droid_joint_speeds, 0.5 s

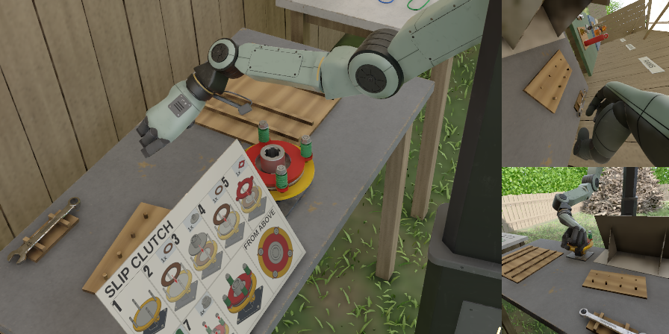R joints -79 38 44 49 -53 -117, 95 747 151, 10 57 -82, -96 27 8, 16, tips 22 31 129, 23 81 131, 8 53 89, -13 48 79. Torso joints 833. Base. Camera -875 107 1149, 66 29 -69, 34 -94 -6

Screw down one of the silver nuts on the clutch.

[-0.01, -0.01, 0.02, -0.02, 0.00, 0.02, 0.86, 0.000, 0.000, 0.000, 0.000, 0.000, 0.000, 0.000, 0.000, 0.000, 0.000, 0.000, 0.000, 0.000, -0.023, 0.000, -0.053]
